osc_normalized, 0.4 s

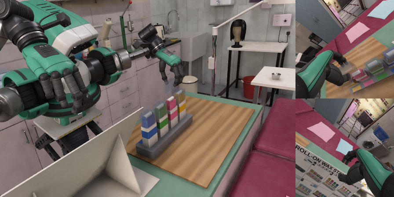R 522 -281 359, 1 0 -100, 100 -1 1, 38, tips 15 20 125, 24 73 125, 6 73 126, -10 41 66, -21 39 59. L 481 197 241, 2 1 -100, -100 -1 -2, 28, tips 14 -26 124, 23 -69 125, 6 -69 125, -10 -43 56, -22 -41 51. Base. Camera 929 -510 546, -58 71 -40, 79 60 -9

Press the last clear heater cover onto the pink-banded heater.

[0.000, 0.000, 0.000, 0.000, 0.000, 0.000, 0.22, 0.000, 0.000, 0.000, 0.000, 0.000, 0.000, 0.000, 0.000, 0.000, 0.000, 0.000, 0.000, 0.000, 0.000, 0.000, -0.018, -0.015, -0.092, -0.009, -0.001, -0.007, 0.73, 0.000, 0.000, 0.000, 0.000, 0.000, 0.000, 0.000, 0.000, 0.000, 0.000, 0.000, 0.000, 0.000, 0.000, 0.000, 0.000, 0.000, 0.000]
